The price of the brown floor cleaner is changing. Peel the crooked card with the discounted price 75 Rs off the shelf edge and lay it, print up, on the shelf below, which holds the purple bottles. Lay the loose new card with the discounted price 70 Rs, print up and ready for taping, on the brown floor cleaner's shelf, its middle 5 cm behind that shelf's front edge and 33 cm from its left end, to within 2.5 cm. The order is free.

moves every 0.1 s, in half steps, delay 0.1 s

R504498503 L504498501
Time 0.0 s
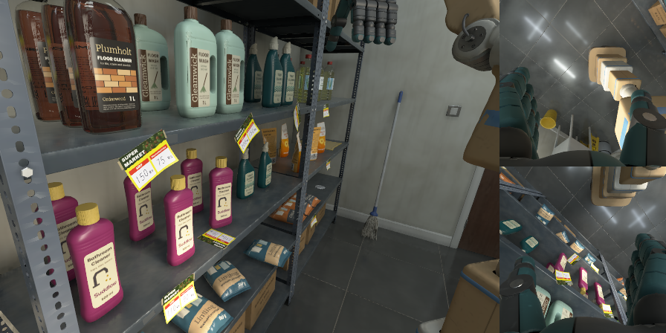C518 R564468440500600500525500403157t500404681i543593684m514593684r486593684l457593684e637397479 L619470274500600499476501597156t500597680i543407683m514407683r486407683l457407683e700405259

R504504503 L504504501
R504516501e497516495 L504516501e497514504
R504534501e497532493 L504534501e497532504
R504544501e497542495 L504544501e498542500
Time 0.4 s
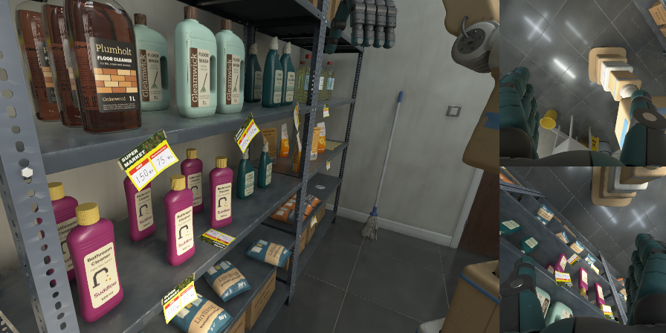C518 R564472440500600499525500403157t500404681i543593684m514593684r486593684l457593684e637399479 L619473274501600500476501597156t500597680i543407683m514407683r486407683l457407683e700407258

R502546500e496542499 L504546501e497544495
R502542500e496540497 L504542501e496540499
R504534503e499536494 L504534499e498534508
R504518503e502528488 L504518499e499522516
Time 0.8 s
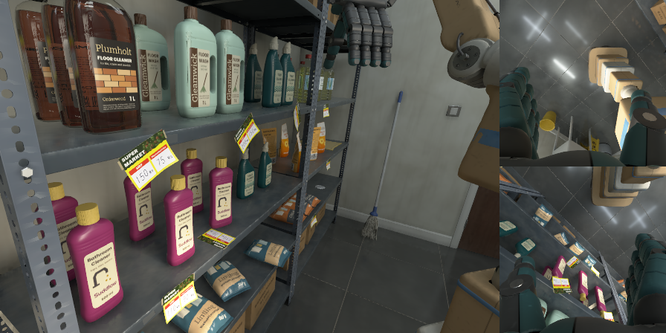C518 R564482440500600500525500403157t500404681i543593684m514593684r486593684l457593684e637408480 L619484274501600500476500597156t500597680i543407683m514407683r486407683l457407683e700417257

hold
hold
hold
hold
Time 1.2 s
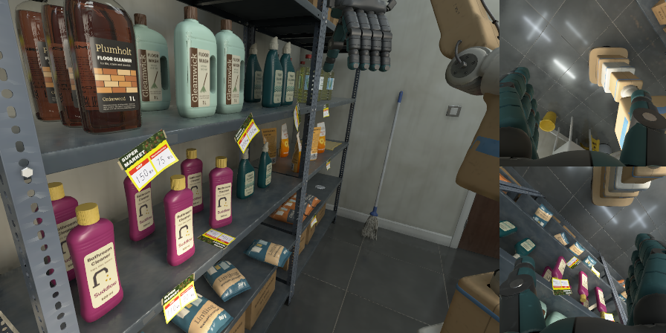C518 R564483440500600500525500403157t500404681i543593684m514593684r486593684l457593684e637412479 L619485274500600499476501597156t500597680i543407683m514407683r486407683l457407683e701421259

hold
R489512496494496507500t500505500i500495500m500495500r500495500l500495500
R473526490487494514500t500511500i500489500m500489500r500489500l500489500
R462536486482490519500t500511500i500489500m500489500r500489500l500489500 L504498503
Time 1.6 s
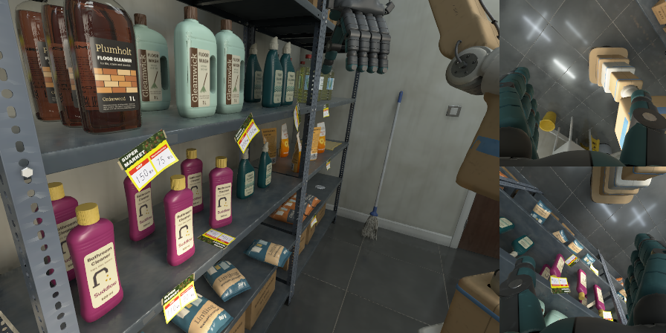C518 R562485439496600497527498404157t500406681i543590684m514590684r486590684l457590684e637413480 L619485274501600500476500597156t500597680i543407683m514407683r486407683l457407683e700421259

R455540481479488524500t500510499i500489500m500489500r500489500l500489500
R451542471476488526500t500509499i500489500m500489500r500489500l500489500
R446542464476490528500t500510499i500489499m500489499r500489499l500489499
R445542460477490530500t500510499i500490499m500490499r500490499l500490499
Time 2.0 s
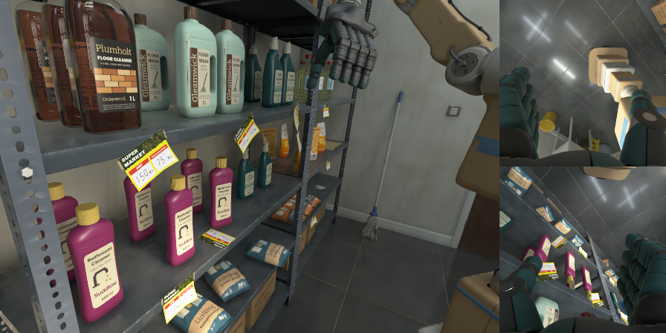C518 R551495433481596480536488407131t500419681i543575684m514575684r486575684l457575684e631427494 L619485274500600500476500597156t500597680i543407683m514407683r486407683l457407683e700421258

R445544458479490532500t500511500i500489500m500489500r500489500l500489500
R446544456479490532500t500511500i500488500m500488500r500488500l500488500
R446546454479490530500t500511500i500488500m500488500r500488500l500488500
R450546457479488530500t500511500i500488500m500488500r500488500l500488500e459616530 Le497492505
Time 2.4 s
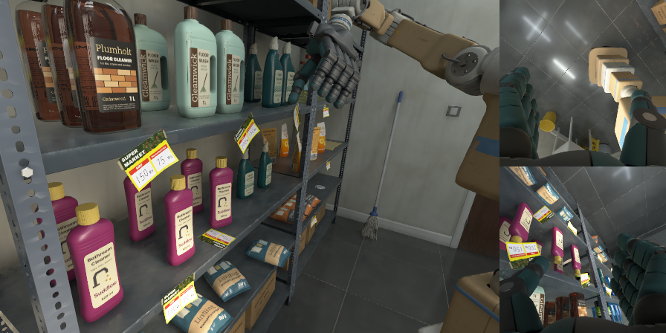C518 R537505424463585463546483413106t500430681i543562684m514562684r486562684l457562684e620449507 L619485274500600500476501597156t500597680i543407683m514407683r486407683l457407683e700421258

R452544457479488530500t500511500i500488500m500488500r500488500l500488500
R452544455477492530500t500511500i500488500m500488500r500488500l500488500
R452548457477494530500t500511500i500490500m500490500r500490500l500490500
R451544461479494532500t500511500i500495500m500495500r500495500l500495500
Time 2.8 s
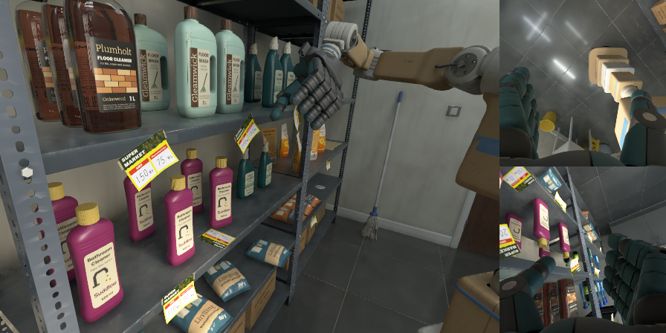C518 R526515414449568448556480420080t500442681i543547684m514547684r486547684l457547684e611479512 L619485274500600500476501597156t500597680i543407683m514407683r486407683l457407683e700421258

R450544463481496533500t500511500i500496500m500496500r500496500l500496500
R448542467479500530500t500505500i500497500m500497500r500497500l500497500
R441540469479502530500t500501500i500498500m500498500r500498500l500498500
R434540472481504533500t500504500
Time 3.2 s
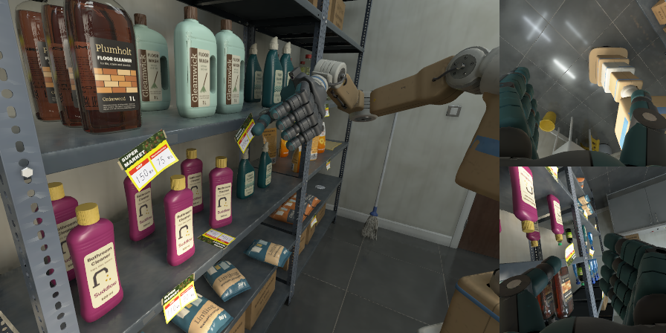C518 R513525406438546437563482424066t500451681i543543684m514543684r486543684l457543684e609517505 L619485274500600499476501597156t500597680i543407683m514407683r486407683l457407683e701421258

R430538475483508533500t500508498i500497499m500497499r500497499l500497499
R427534477483512533500t500502500i500500499m500500499r500500499l500500499
R427530479483512531500t500502500i500501500m500501500r500501500l500501500
R430528482488514530500
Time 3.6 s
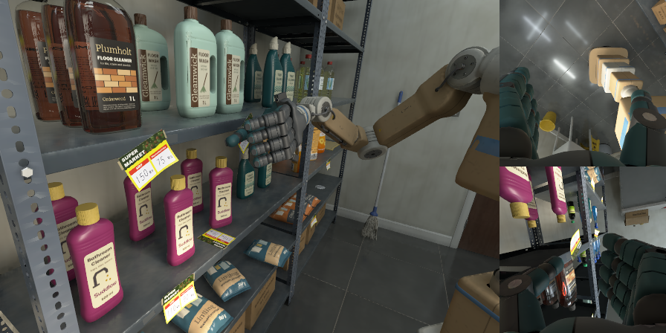C518 R497532400426521436563487423061t500454680i543541683m514541683r486541683l457541683e612547485 L619485274500600499476501597156t500597680i543407683m514407683r486407683l457407683e701421258

R436526485490516527500
R449524488492516521500
R463520490495514515500
R482512496498508508500
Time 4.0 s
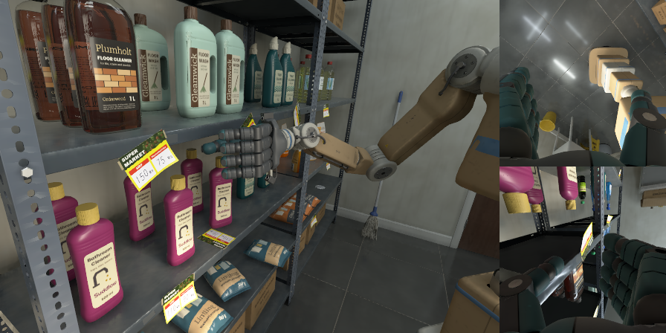C518 R483537397418502443556492418062t500455680i543543683m514543683r486543683l457543683e612560465 L619485274501600499476501597156t500597680i543407683m514407683r486407683l457407683e701421258

hold
hold
R502498502
hold
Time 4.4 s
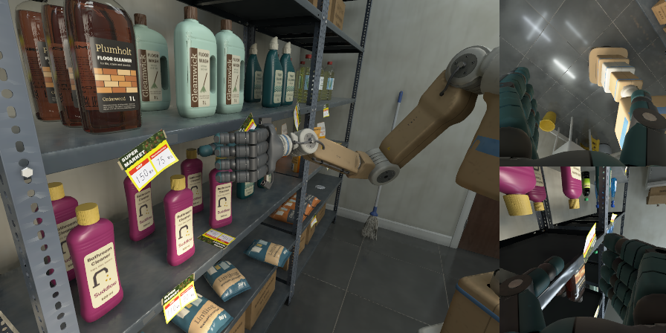C518 R482539397416500445555493416062t500455680i543543683m514543683r486543683l457543683e612562461 L619485274500600499476501597156t500597680i543407683m514407683r486407683l457407683e701421258

R502496502
R502494502
hold
hold
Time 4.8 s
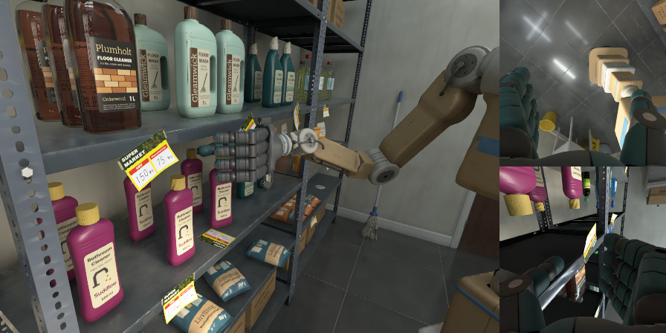C518 R482538397416500445555493416062t500455680i543543683m514543683r486543683l457543683e612562461 L619485274501600500476501597156t500597680i543407683m514407683r486407683l457407683e701421258

R504496503
hold
R493496496t500505500i500495500m500495500r500495500l500495500
R478496489
R463498480t500505500i500495500m500495500r500495500l500495500
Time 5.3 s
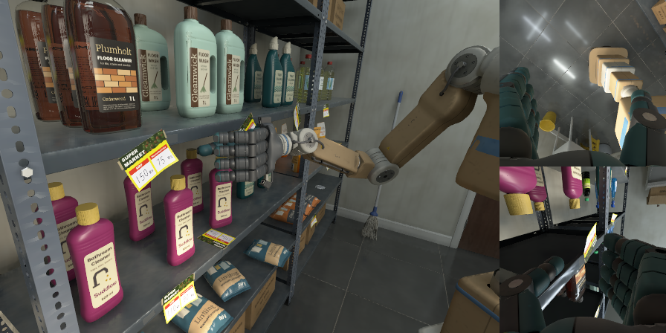C518 R481538396416500445555493416061t500455680i543542683m514542683r486542683l457542683e611562461 L619485274501600499476501597156t500597680i543407683m514407683r486407683l457407683e701421258

R454498476t500505500i500495500m500495500r500495500l500495500
R452496474t500505500i500495500m500495500r500495500l500495500
R459496473t500505500i500495500m500495500r500495500l500495500
R467496473t500505500i500495500m500495500r500495500l500495500
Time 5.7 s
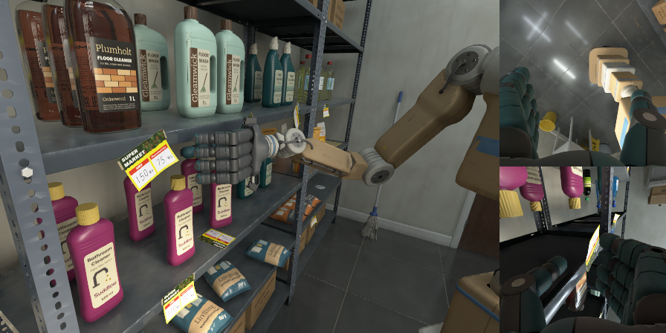C518 R471538391416500445555493417050t500460681i543536684m514536684r486536684l457536684e602560454 L619485274501600499476501597156t500597680i543407683m514407683r486407683l457407683e701421258

R473494472t500505500i500495500m500495500r500495500l500495500
R477494475t500505500i500495500m500495500r500495500l500495500
R478496477t500505500i500495500m500495500r500495500l500495500
R485496485t500505500i500495500m500495500r500495500l500495500
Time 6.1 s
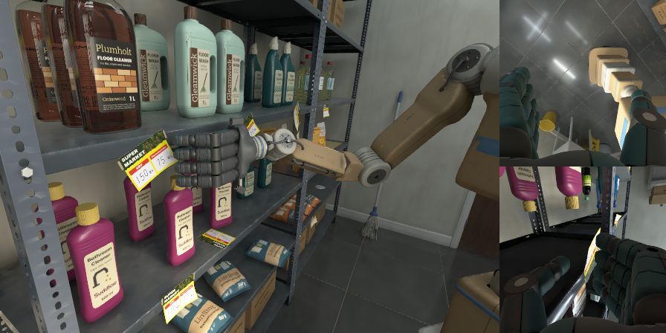C518 R464538385416500445555493417039t500465681i543530683m514530683r486530683l457530683e596558447 L619485274500600499476501597156t500597680i543407683m514407683r486407683l457407683e701421258

R495496493t500505500i500495500m500495500r500495500l500495500
Rt500505500i500495500m500495500r500495500l500495500
Rt500505500i500495500m500495500r500495500l500495500
Rt500505500i500495500m500495500r500495500l500495500
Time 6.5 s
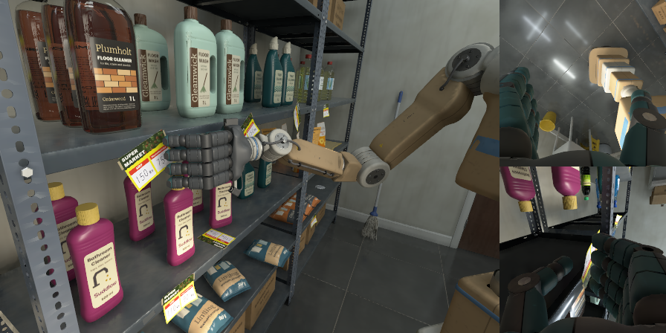C518 R461538382416500445554493416028t500470680i543524683m514524683r486524683l457524683e594557444 L619485274501600500476501597156t500597680i543407683m514407683r486407683l457407683e701421258

Rt500505500i500495500m500495500r500495500l500495500
Rt500505500i500495500m500495500r500495500l500495500
R504496503t500505500i500495500m500495500r500495500l500495500
Rt500505500i500495500m500495500r500495500l500495500
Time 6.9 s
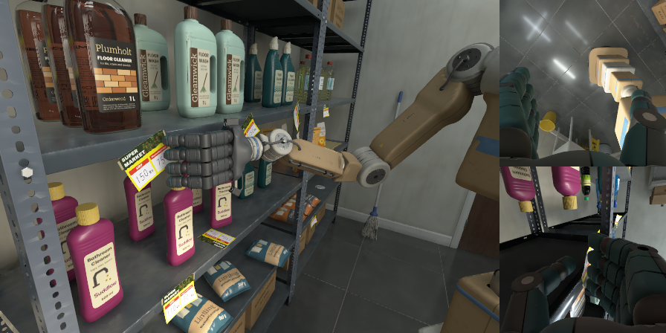C518 R461538382416500445554493416017t500475680i543518683m514518683r486518683l457518683e594557444 L619485274501600500476501597156t500597680i543407683m514407683r486407683l457407683e701421258

Rt500505500i500495500m500495500r500495500l500495500
R503496505t500505500i500495500m500501500r500495500l500495500
Rt500505500i500495500r500495500l500495500
Rt500505500i500494500r500494500l500494500
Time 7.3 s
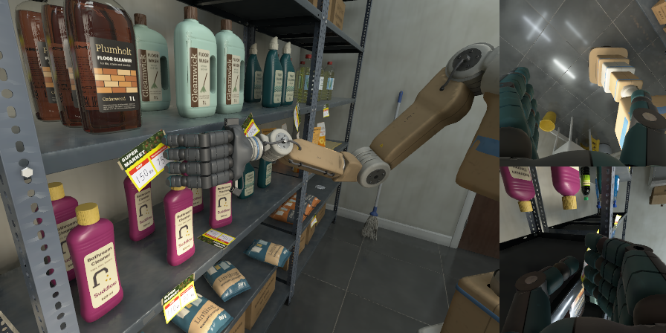C518 R462538382416500445555493416007t500480680i543514684m514514684r486514684l457514684e594558444 L619485274501600500476501597156t500597680i543407683m514407683r486407683l457407683e701421258

Rt500505500
Rt500505500
Rt500505500
Rt500501500i500497499m500497499r500497499l500497499
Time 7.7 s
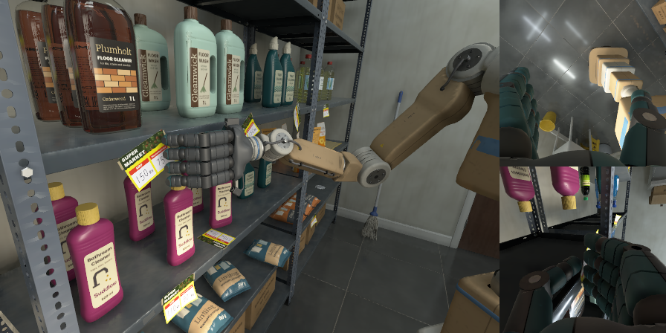C518 R462538382416500445555493417001t500485680i543512685m514512685r486512685l457512685e594558444 L619485274500600500476501597156t500597680i543407683m514407683r486407683l457407683e701421258

Rt500504498i500495498m500495498r500495498l500495498
Rt500507496i500494497m500493497r500494497l500494497
Rt500509495i500494497r500494497l500494497
R504496503r500495498l500495498
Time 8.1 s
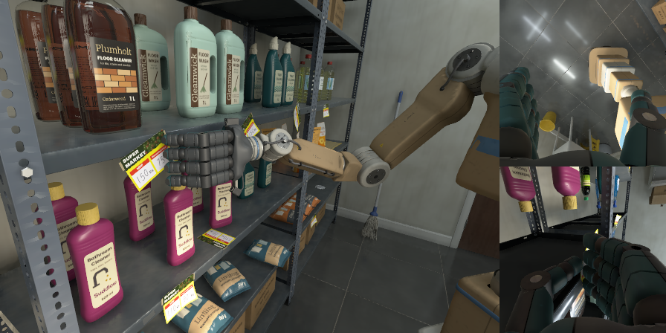C518 R462538383416500445555493417000t500487680i543511684m514511684r486511684l457511684e594557444 L619485274501600500476501597156t500597680i543407683m514407683r486407683l457407683e701421258

R510496500
R517496495
R524496493t500505498i500496499m500497499r500497499l500497499
R530496492
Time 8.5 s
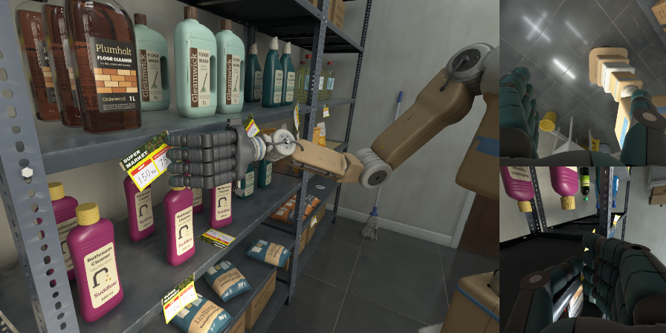C518 R464538382416501445555493416000t500487679i543510684m514510684r486510684l457510684e595558444 L619485274501600500476501597156t500597680i543407683m514407683r486407683l457407683e701421258

R536498495
R542500496
R545500499
R541500500
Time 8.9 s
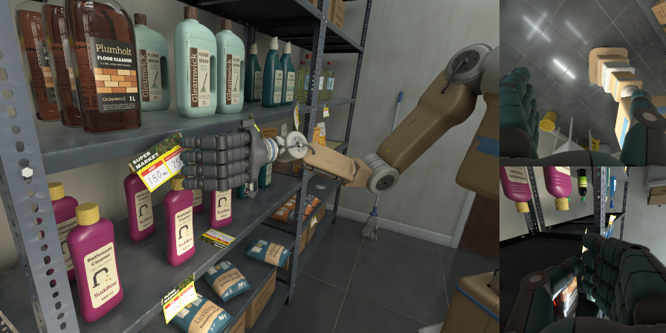C518 R472538380416501446554493416000t500487679i543510684m514510684r486510684l457510684e601562443 L619485274501600500476501597156t500597680i543407683m514407683r486407683l457407683e701421258

R524500501
R510498502
hold
hold
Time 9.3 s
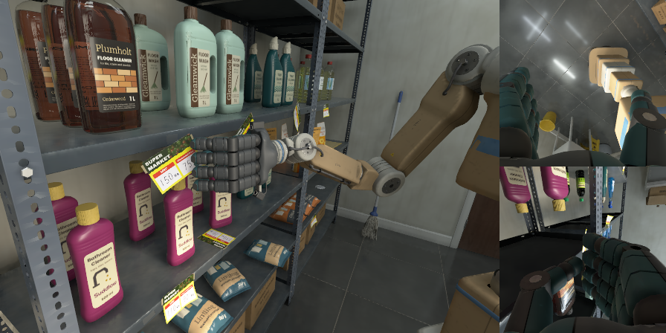C518 R476539380416501445554493416000t500487679i543510684m514510684r486510684l457510684e606565443 L619485274501600500476501597156t500597680i543407683m514407683r486407683l457407683e701421258

R516514511490502498500
R534532521480502496500
R549546531475504495500t500505498m500497499
R553550540471508494500
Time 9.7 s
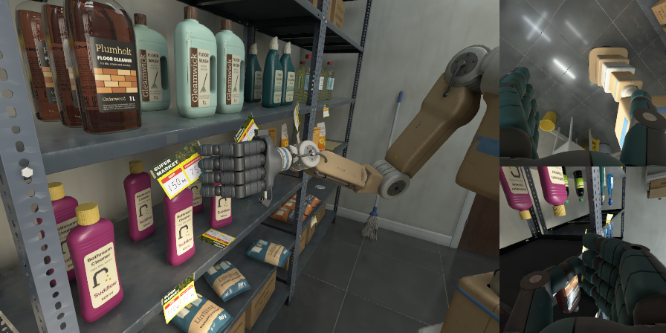C518 R481544383416497447553484417000t500487679i543510684m514510684r486510684l457510684e611567444 L619485274501600500476501597156t500597680i543407683m514407683r486407683l457407683e701421258

R556554544467510491500
R554552544468510489500t500506498m500496499r500497499l500497499
R552550543468512489500t500508497i500496498m500496498r500496498l500496498
R552548543468514489500i500495498
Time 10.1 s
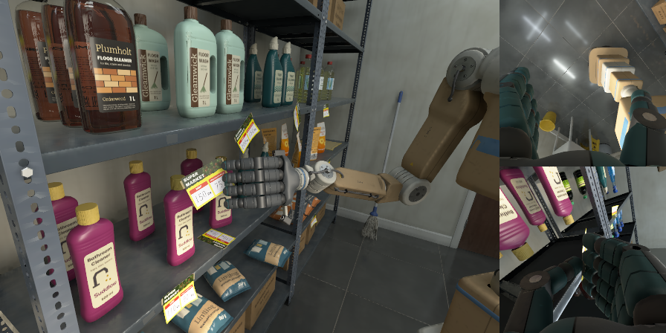C518 R492556392411492454545460420000t500487679i543510684m514510684r486510684l457510684e628572445 L619485274501600500476501597156t500597680i543407683m514407683r486407683l457407683e701421258

R550544543470514488500m500495498
R549542541470514486500
R547542538470516486500
R548542536470516488500
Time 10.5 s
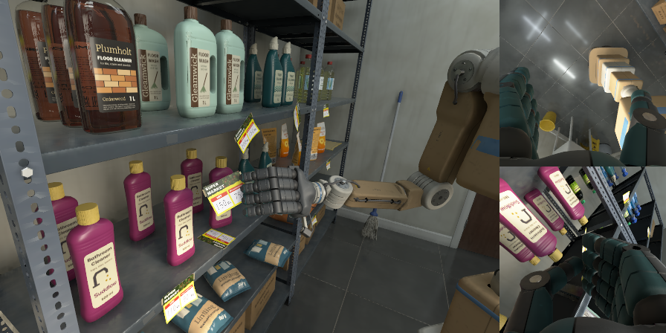C518 R503567401406492467531438428000t500487679i543510683m514510683r486510683l457510683e644574443 L619485274501600500476501597156t500597680i543407683m514407683r486407683l457407683e700421258

R546540536470516488500
R543538538470516486500
R541538539472516486500
R539538539472516486500
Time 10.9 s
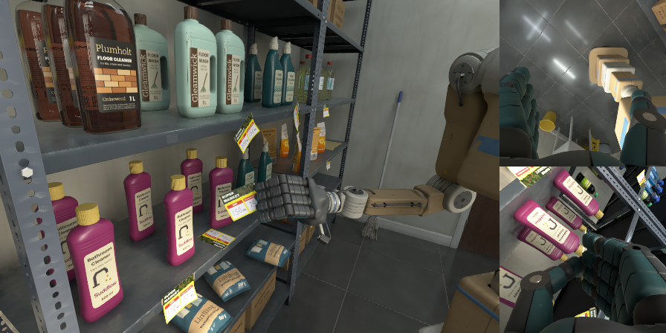C518 R513576409402496480515421441000t500487679i543510683m514510683r486510683l457510683e658574438 L619485273501600500476501597156t500597680i543407683m514407683r486407683l457407683e700420258

R534538542473518484500
R532536543471518484500
R529536547473516482500
R526536550473516480500
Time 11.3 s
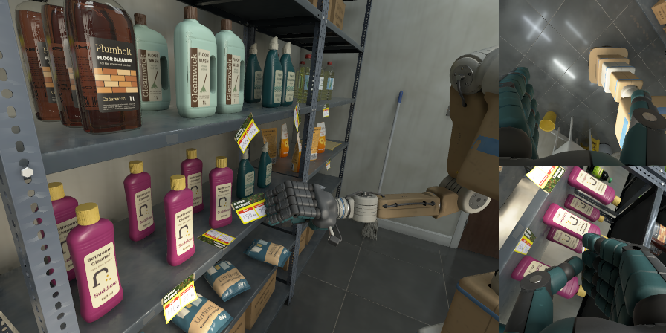C518 R520585418400505492499409459000t500487679i543510683m514510683r486510683l457510683e667572436 L619485273501600500476501597156t500597680i543407683m514407683r486407683l457407683e700420259

R520534551473516480500
R516534552473518480500
R513532554473518480500
R511532555473516480500
